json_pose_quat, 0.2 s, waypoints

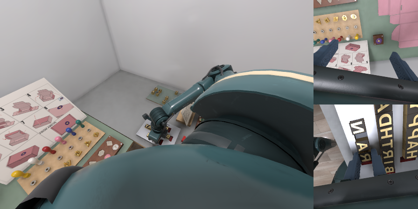R 261 -209 36, -1 3 -100, 35 -94 -3, 23. L 433 393 400, 0 0 -100, 0 100 0, 110. Base. Head -41 49. Camera 88 -51 593, 49 -43 -75, -66 -75 0
{"right": {"position": [0.261, -0.209, 0.036], "rotation": [0.014, -0.984, -0.180, 0.002], "gripper": 0.023}, "left": {"position": [0.433, 0.393, 0.400], "rotation": [0.000, -0.001, 1.000, 0.000], "gripper": 0.110}, "base": [0.000, 0.000, 0.000], "head": [-0.716, 0.856]}

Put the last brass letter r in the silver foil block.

{"right": {"position": [0.267, -0.206, 0.033], "rotation": [0.002, -0.984, -0.180, 0.002], "gripper": 0.000}, "left": {"position": [0.433, 0.392, 0.400]}}
